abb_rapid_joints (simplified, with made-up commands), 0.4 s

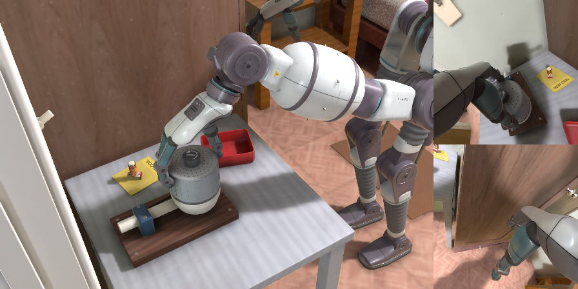R joints -5 33 -29 142 -13 -99 65, 359 -193 884, 0 -1 -100, 88 -47 0, 119, tips 21 -14 152, 30 130 154, 6 130 155. L joints 36 17 -10 92 9 -83 21, 776 280 950, 0 -2 -100, -98 -21 0, 103, tips 21 4 153, 30 -119 155, 6 -119 154. Torso joints 568. Base. Camera 951 1017 1659, -23 -72 -66, -94 35 -6
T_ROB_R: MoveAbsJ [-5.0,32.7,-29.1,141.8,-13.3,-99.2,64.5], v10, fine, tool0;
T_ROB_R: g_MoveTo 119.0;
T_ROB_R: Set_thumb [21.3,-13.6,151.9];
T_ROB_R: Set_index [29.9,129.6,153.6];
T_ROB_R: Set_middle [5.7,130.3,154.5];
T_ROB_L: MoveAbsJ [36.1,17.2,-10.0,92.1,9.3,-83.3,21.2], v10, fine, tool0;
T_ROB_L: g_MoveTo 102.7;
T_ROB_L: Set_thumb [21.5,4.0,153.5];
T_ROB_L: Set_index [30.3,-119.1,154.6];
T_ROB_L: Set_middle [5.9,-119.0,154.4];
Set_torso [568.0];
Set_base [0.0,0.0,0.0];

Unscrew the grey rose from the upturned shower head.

T_ROB_R: MoveAbsJ [-5.0,32.6,-29.2,141.8,-13.4,-99.2,64.5], v10, fine, tool0;
T_ROB_R: Set_thumb [21.2,-13.5,151.9];
T_ROB_R: Set_index [30.0,129.5,153.6];
T_ROB_L: MoveAbsJ [40.6,11.0,-14.6,86.4,-15.9,-100.1,59.1], v80, fine, tool0;
T_ROB_L: g_MoveTo 87.7;
T_ROB_L: Set_thumb [21.8,-5.6,155.0];
T_ROB_L: Set_index [29.6,-112.5,155.7];
T_ROB_L: Set_middle [6.0,-115.9,154.5];
Set_base [-0.2,0.0,0.0];
